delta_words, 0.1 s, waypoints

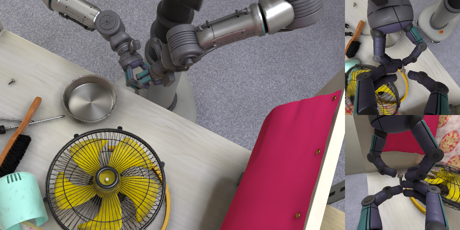R 54 739 433, 55 18 -82, -78 -22 -58, 0, tips 0 -6 84, 8 4 85, -8 5 85. L 58 726 433, -30 95 3, 91 27 32, 14, tips 0 13 84, 8 -12 85, -8 -12 85. Camera 913, 14 89 44, 99 -15 0

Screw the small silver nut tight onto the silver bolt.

R up 1 away 1 tipaway 0t500512489i500493497m500487488 L right 1 away 2 tipaway 11 ccw 36 tipright 1 open 1t500500500i500500500m500501500
